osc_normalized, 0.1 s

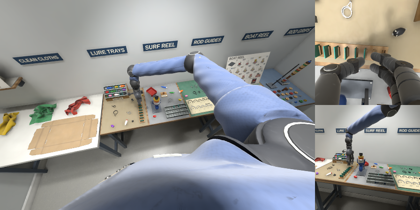R 767 -5 75, -1 0 -100, 100 -5 -1, 12, tips 0 -18 176, 15 17 178, -15 17 178. Head -15 56. Camera 127 -22 937, 53 -14 -83, -26 -97 0

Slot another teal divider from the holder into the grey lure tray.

[-0.005, 0.006, -0.011, 0.000, 0.000, 0.000, 0.85, 0.000, 0.000, 0.000, 0.000, 0.000, 0.000, 0.000, 0.000, 0.000, 0.000, 0.000]
